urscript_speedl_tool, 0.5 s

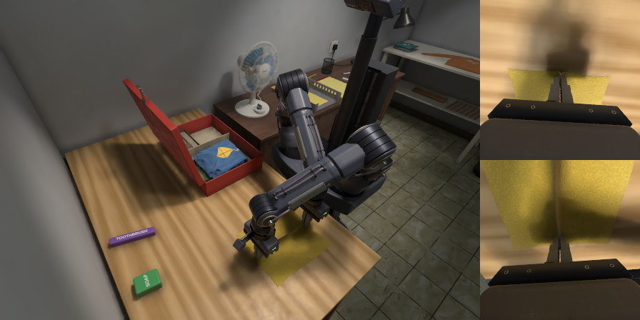R 253 777 559, 0 100 0, -59 1 80, 2. L 76 776 433, 0 100 0, -59 0 81, 2. Base. Camera 802, 1 66 75, 100 -2 0

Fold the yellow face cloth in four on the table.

speedl(in_tool([-0.002, -0.006, -0.121, 0.08, 0.00, -0.03]), a=5) # right
rq_move(246) # right
speedl(in_tool([-0.002, -0.013, -0.120, 0.10, 0.00, -0.04]), a=5) # left
rq_move(255) # left
set_base([0.000, 0.000, 0.000])
